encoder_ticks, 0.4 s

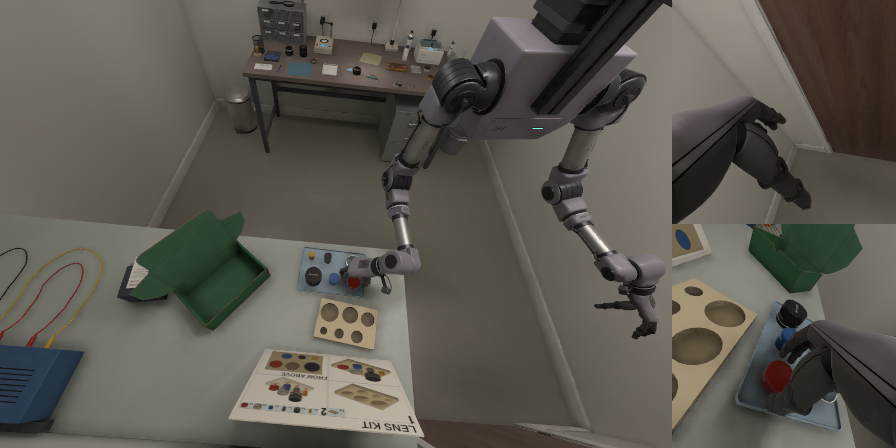R joints -4 10 86 -26 -92 114, 345 -451 35, 8 -3 -100, -37 -93 0, 59, tips 15 10 125, 24 84 126, 5 84 125, -11 40 66, -27 38 59. L joints 12 16 80 -3 -52 36, 573 430 109, 16 -4 -99, -85 -51 -11, 96, tips 15 12 123, 26 -105 124, 5 -106 125, -16 -106 122, -40 -102 103. Torso joints 739. Base. Camera 620 -614 938, -50 11 -86, 10 99 7
2004,2163,3030,1754,996,3349,59,15,10,125,24,84,126,5,84,125,-11,40,66,-27,38,59,2189,2226,2956,2018,1458,2456,96,15,12,123,26,-105,124,5,-106,125,-16,-106,122,-40,-102,103,739,0,0,2048

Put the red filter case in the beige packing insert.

2004,2162,3029,1753,996,3350,46,15,16,125,24,76,126,5,76,125,-11,40,66,-27,38,60,2189,2226,2956,2018,1458,2456,96,15,12,123,26,-105,124,5,-106,125,-16,-106,122,-40,-102,103,739,0,0,2048
